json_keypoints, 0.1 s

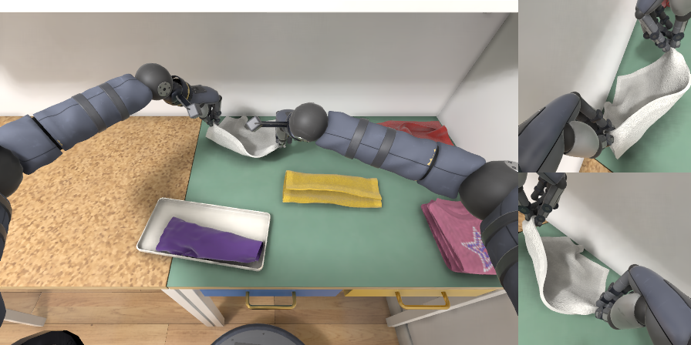R 625 -8 908, 13 9 -99, 98 15 14, 0, tips 13 39 125, 19 53 126, 4 51 125, -13 47 122, -28 49 109. L 672 188 924, 14 1 -99, -77 63 -11, 0, tips 15 -42 124, 23 -52 126, 4 -44 124, -13 -47 122, -28 -49 109. Base. Head 5 52. Camera 125 7 1401, 61 5 -79, 9 -100 0
{"right": {"points": [609.7, -18.6, 1026.6, 615.2, -9.8, 906.6, 634.8, -6.9, 909.4], "thumb": [13.3, 39.2, 125.3], "index": [18.7, 52.8, 126.2], "middle": [4.5, 51.1, 125.4], "ring": [-12.6, 47.3, 121.9], "little": [-27.7, 48.8, 109.4]}, "left": {"points": [655.3, 186.9, 1042.8, 664.8, 194.4, 923.0, 680.1, 181.7, 925.1], "thumb": [14.8, -41.6, 124.1], "index": [23.4, -52.3, 126.3], "middle": [4.3, -44.4, 123.6], "ring": [-12.7, -47.1, 121.6], "little": [-28.0, -48.7, 109.2]}, "base": [0.0, 0.0, 0.000], "head": [0.086, 0.906]}

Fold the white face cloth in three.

{"right": {"points": [605.0, -24.3, 1041.9, 613.4, -13.1, 922.3, 632.9, -10.0, 925.6], "thumb": [17.6, 64.1, 115.0], "index": [19.4, 36.9, 119.8], "middle": [4.6, 45.9, 122.6], "ring": [-12.6, 47.6, 121.9], "little": [-27.7, 49.1, 109.4]}, "left": {"points": [642.1, 199.0, 1053.8, 650.6, 200.6, 933.7, 667.3, 189.9, 936.4], "thumb": [17.3, -62.0, 115.3], "index": [20.0, -37.7, 120.3], "middle": [4.9, -42.9, 123.1], "ring": [-12.7, -47.8, 121.6], "little": [-27.9, -49.5, 109.2]}}
